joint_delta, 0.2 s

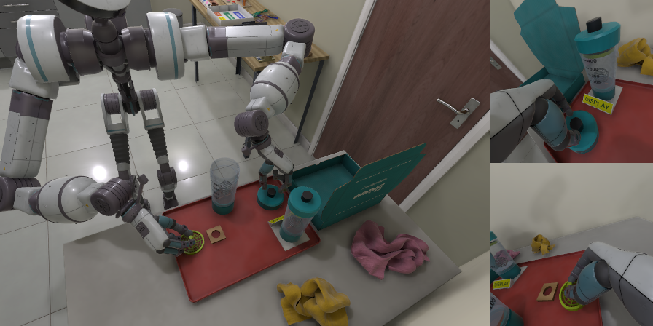R joints 68 26 -48 114 33 -57 80, 718 125 43, 2 77 -64, 100 -2 1, 0, tips 22 44 154, 24 74 155, 9 54 93. L joints -23 103 43 128 51 -82 121, 627 448 70, 15 -10 -98, -47 -88 1, 21, tips 21 -29 153, 22 -87 155, 8 -54 87. Torso joints 386. Base. Camera 1112 94 824, -61 29 -74, 33 94 9

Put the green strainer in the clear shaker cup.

R499499501501495498503500t501515495i503486495m500499496 L511498504501510492491499t500500500i500501500m500500504
